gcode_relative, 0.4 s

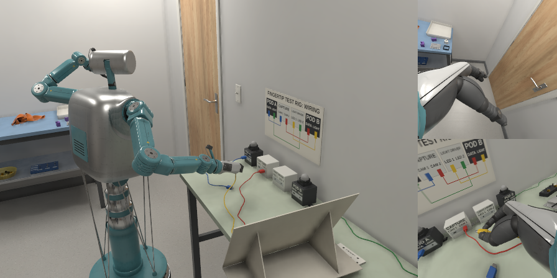R 389 -525 121, 78 38 -50, 44 -90 -1, 0, tips 16 36 124, 16 58 125, 7 45 64. L 280 458 484, 72 -46 -52, -33 -88 33, 96, tips 15 12 123, 21 -106 124, 4 -106 125. Base. Camera -715 -1604 849, 61 71 -35, 75 -66 -4

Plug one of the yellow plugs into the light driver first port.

T1 G91 G1 X37.5 Y-26.1 Z-20.8 A0.2 B-0.1 C-16.2 S0.0
